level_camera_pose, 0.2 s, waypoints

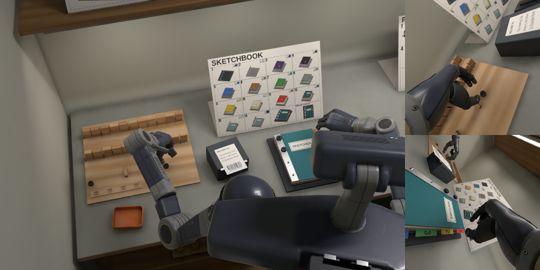R 376 1325 1096, -31 83 46, -86 -45 24, 9, tips 15 30 124, 15 64 126, 6 44 74, -10 40 66, -21 39 60. L -187 1353 1017, 0 100 0, -39 0 -92, 29, tips 15 -25 124, 24 -69 126, 6 -69 126, -10 -41 67, -21 -39 60. Base. Camera 1422, -3 77 63, 100 4 0
R594831524469583546414455524009t500500500i500500500m500500500r500500500l500500500 L453838504500600500461500408029t500500500i500500500m500500500r500500500l500500500 B500500500

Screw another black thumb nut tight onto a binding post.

R594831524469583546414455525009m500500499r500500499 L453843504500600500461500408029
